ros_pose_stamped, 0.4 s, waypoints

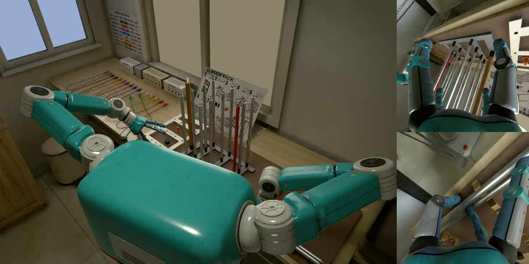R 272 -203 53, -7 2 -100, 96 -28 -7, 18, tips 0 -16 123, 97 0 108, 0 15 123, -95 0 109. L 377 321 191, 23 -72 -66, 9 69 -72, 126, tips 0 73 123, 73 0 123, 0 -73 123, -73 0 123. Base. Camera -363 -321 946, 69 40 -61, 48 -88 -3
right_pose: {position: {x: 0.2716, y: -0.2033, z: 0.0529}, orientation: {x: -0.801, y: -0.597, z: 0.023, w: 0.030}}
right_gripper: {position: 0.0176}
right_thumb: {thumb_x: 0.0000, thumb_y: -0.0157, thumb_z: 0.1227}
right_index: {index_x: 0.0967, index_y: 0.0000, index_z: 0.1081}
right_middle: {middle_x: 0.0000, middle_y: 0.0153, middle_z: 0.1233}
right_ring: {ring_x: -0.0953, ring_y: 0.0000, ring_z: 0.1094}
left_pose: {position: {x: 0.3771, y: 0.3213, z: 0.1913}, orientation: {x: -0.005, y: 0.910, z: -0.395, w: 0.124}}
left_gripper: {position: 0.1261}
left_thumb: {thumb_x: 0.0000, thumb_y: 0.0727, thumb_z: 0.1234}
left_index: {index_x: 0.0730, index_y: 0.0000, index_z: 0.1230}
left_middle: {middle_x: 0.0000, middle_y: -0.0728, middle_z: 0.1233}
left_ring: {ring_x: -0.0730, ring_y: 0.0000, ring_z: 0.1231}
base: {forward: 0.0000, left: 0.0000, turn_left: 0.000}

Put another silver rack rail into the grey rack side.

right_pose: {position: {x: 0.2714, y: -0.2034, z: 0.0524}, orientation: {x: -0.801, y: -0.598, z: 0.021, w: 0.032}}
right_gripper: {position: 0.0000}
right_thumb: {thumb_x: 0.0000, thumb_y: -0.0092, thumb_z: 0.1233}
right_index: {index_x: 0.0970, index_y: 0.0000, index_z: 0.1078}
right_middle: {middle_x: 0.0000, middle_y: 0.0095, middle_z: 0.1231}
right_ring: {ring_x: -0.0963, ring_y: 0.0000, ring_z: 0.1085}
left_pose: {position: {x: 0.3773, y: 0.3213, z: 0.1912}, orientation: {x: -0.005, y: 0.910, z: -0.395, w: 0.124}}
left_thumb: {thumb_x: 0.0000, thumb_y: 0.0726, thumb_z: 0.1235}
left_index: {index_x: 0.0724, index_y: 0.0000, index_z: 0.1228}
left_middle: {middle_x: 0.0000, middle_y: -0.0732, middle_z: 0.1231}
left_ring: {ring_x: -0.0723, ring_y: 0.0000, ring_z: 0.1228}
